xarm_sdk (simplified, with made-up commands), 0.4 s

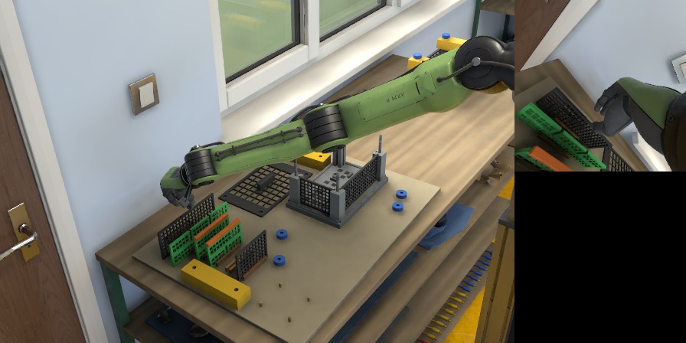R 336 -775 133, -33 -13 -94, 10 -99 11, 21, tips 15 29 124, 24 64 125, 6 65 125, -10 40 66. Base. Camera 1142 201 1037, -62 -56 -55, -64 77 -6
arm.set_servo_cartesian([336.5, -775.0, 132.6, 173.5, 19.7, 3.5])
arm.set_gripper_position(186)
arm.move_thumb(14.8, 28.5, 124.3)
arm.move_index(23.9, 64.4, 125.4)
arm.move_middle(6.4, 64.6, 125.3)
arm.move_ring(-10.1, 40.4, 66.1)
base.move(0.0, 0.0, 0.0)

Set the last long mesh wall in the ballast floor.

arm.set_servo_cartesian([328.7, -774.9, 135.2, 175.4, 20.1, 1.7])
arm.set_gripper_position(184)
arm.move_thumb(15.0, 28.5, 124.3)
arm.move_index(23.8, 64.5, 125.4)
arm.move_middle(6.4, 64.0, 125.3)
arm.move_ring(-10.1, 40.4, 66.2)
